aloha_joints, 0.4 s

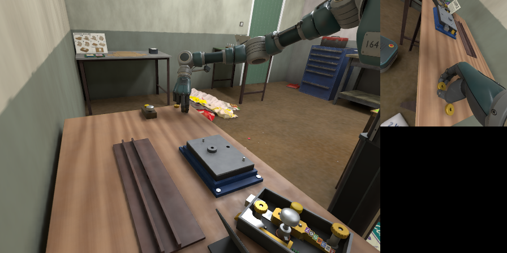R joints 38 52 -33 52 97 -82 -94, 526 -411 15, 0 0 -100, 24 97 0, 16, tips 15 30 125, 24 60 126, 7 61 125, -10 40 62, -21 40 55. Torso joints 812. Base. Camera 667 450 361, -17 -88 -45, -98 17 4
[0.670, 0.906, -0.580, 0.910, 1.701, -1.427, -1.647, 0.17, 0.015, 0.030, 0.125, 0.024, 0.060, 0.126, 0.007, 0.061, 0.125, -0.010, 0.040, 0.062, -0.021, 0.040, 0.055, 0.812, 0.000, 0.000, 0.000]

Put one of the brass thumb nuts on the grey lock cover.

[0.668, 0.914, -0.577, 0.928, 1.703, -1.430, -1.633, 0.01, 0.017, 0.049, 0.119, 0.022, 0.049, 0.122, 0.006, 0.054, 0.121, -0.010, 0.041, 0.057, -0.021, 0.041, 0.052, 0.812, 0.000, 0.000, 0.000]
